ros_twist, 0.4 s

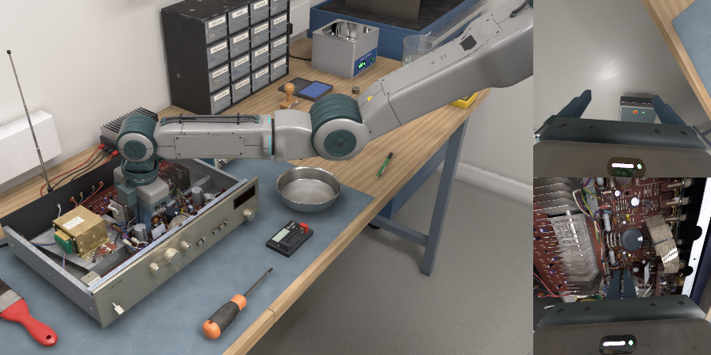R 799 -350 61, 10 -5 -99, -67 73 -11, 4. L 724 240 88, 0 0 -100, 0 -100 0, 110. Camera 655 524 768, -10 -81 -58, -99 13 -1

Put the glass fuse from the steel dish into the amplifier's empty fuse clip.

right_twist: {linear: {x: 0.002, y: -0.001, z: 0.000}, angular: {x: 0.00, y: 0.00, z: -0.02}}
right_gripper: {position: 0.019}
left_twist: {linear: {x: 0.000, y: 0.000, z: 0.000}, angular: {x: 0.00, y: 0.00, z: 0.00}}
left_gripper: {position: 0.110}
